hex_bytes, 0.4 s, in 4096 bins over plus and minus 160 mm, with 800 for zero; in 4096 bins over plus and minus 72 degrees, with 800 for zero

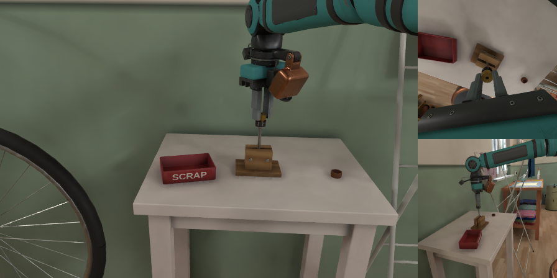R 130 261 801, 1 100 0, 82 -1 57, 23. Camera 1214, 0 38 93, 100 -1 0

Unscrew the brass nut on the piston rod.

7F77FE7F380D8052ADFFF
